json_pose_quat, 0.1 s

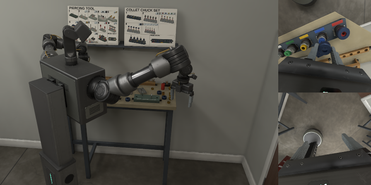R 453 -443 317, 0 0 -100, 0 -100 0, 110. L 455 476 144, 3 2 -100, -6 100 2, 40. Base. Camera -646 -1126 1032, 65 60 -46, 68 -73 1
{"right": {"position": [0.453, -0.443, 0.317], "rotation": [0.000, 1.000, 0.000, 0.000], "gripper": 0.110}, "left": {"position": [0.455, 0.476, 0.144], "rotation": [0.015, -0.032, 0.999, 0.011], "gripper": 0.040}, "base": [0.000, 0.000, 0.000]}

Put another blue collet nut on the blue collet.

{"left": {"position": [0.451, 0.469, 0.144], "rotation": [0.007, -0.140, 0.990, 0.004], "gripper": 0.000}}
